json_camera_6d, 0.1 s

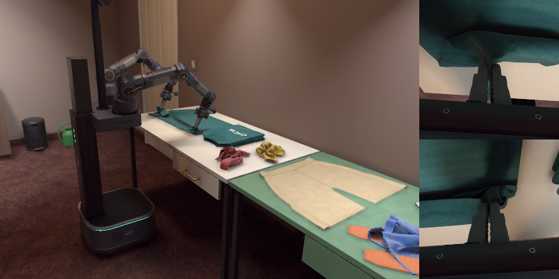R -94 -93 2223, -42 91 4, 56 29 -78, 3. L -386 -258 2588, -38 92 7, 56 29 -78, 4. Base. Camera 1491, 2 -94 -33
{"right": {"position": [-0.094, -0.093, 2.223], "rotation": [0.718, 0.300, 0.628, 0.558, 0.291, -0.777], "gripper": 0.003}, "left": {"position": [-0.386, -0.258, 2.588], "rotation": [0.736, 0.253, 0.628, 0.563, 0.286, -0.775], "gripper": 0.004}, "base": [0.000, 0.000, 0.000]}

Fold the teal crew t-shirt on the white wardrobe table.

{"right": {"position": [-0.087, -0.089, 2.230], "rotation": [0.694, 0.352, 0.628, 0.558, 0.287, -0.778], "gripper": 0.001}, "left": {"position": [-0.369, -0.253, 2.602], "rotation": [0.714, 0.306, 0.630, 0.563, 0.283, -0.776], "gripper": 0.001}, "base": [0.000, 0.000, 0.000]}
